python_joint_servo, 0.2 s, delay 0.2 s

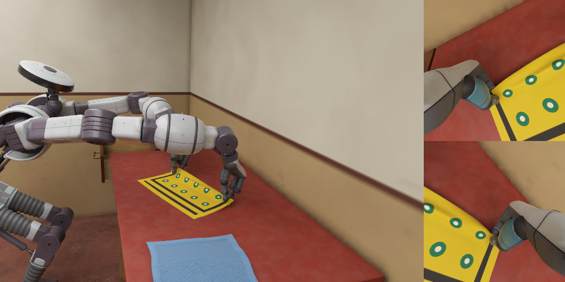R joints -32 138 55 47 125 -66 -31, 950 -507 824, -27 -14 -95, 84 45 -30, 0, tips 21 50 151, 25 69 153, 9 55 80. L joints 139 7 -94 85 81 -92 105, 772 -189 824, -28 -15 -95, -84 -44 31, 0, tips 22 -49 152, 25 -69 154, 9 -55 80. Torso joints 207. Base. Camera 655 -1689 1379, 18 95 -26, 98 -18 4
right.servo_j([-0.554, 2.408, 0.953, 0.825, 2.190, -1.154, -0.544])
right.gripper.move(0.000)
right.move_thumb(0.021, 0.050, 0.151)
right.move_index(0.025, 0.069, 0.153)
right.move_middle(0.009, 0.055, 0.080)
left.servo_j([2.427, 0.120, -1.645, 1.475, 1.415, -1.614, 1.836])
left.gripper.move(0.000)
left.move_thumb(0.022, -0.049, 0.152)
left.move_index(0.025, -0.069, 0.154)
left.move_middle(0.009, -0.055, 0.080)
torso.move(0.207)
base.move(0.000, 0.000, 0.000)

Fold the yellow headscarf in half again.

right.servo_j([-0.558, 2.420, 0.953, 0.808, 2.190, -1.162, -0.547])
right.gripper.move(0.017)
right.move_thumb(0.021, 0.032, 0.153)
right.move_index(0.023, 0.084, 0.155)
right.move_middle(0.009, 0.054, 0.089)
left.servo_j([2.426, 0.120, -1.644, 1.469, 1.415, -1.613, 1.828])
left.gripper.move(0.017)
left.move_thumb(0.021, -0.032, 0.153)
left.move_index(0.023, -0.084, 0.154)
left.move_middle(0.009, -0.054, 0.089)
